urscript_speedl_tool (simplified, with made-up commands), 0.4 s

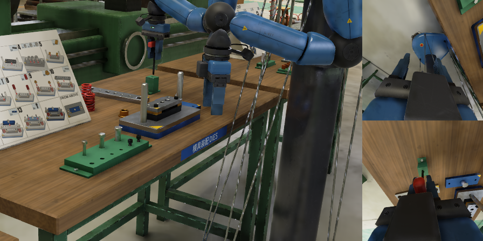R -75 387 1994, -1 100 0, 87 1 -49, 22. L 105 375 1317, 0 100 0, -23 0 97, 65. Base. Camera 529, 2 30 95, 100 -7 0

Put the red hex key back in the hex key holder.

right: speedl(in_tool([-0.020, 0.003, 0.031, -0.02, -0.01, 0.02]), a=5)
right: rq_move(255)
left: speedl(in_tool([0.000, 0.000, 0.000, 0.00, 0.00, 0.00]), a=5)
left: rq_move(79)
set_base([0.000, 0.000, 0.000])
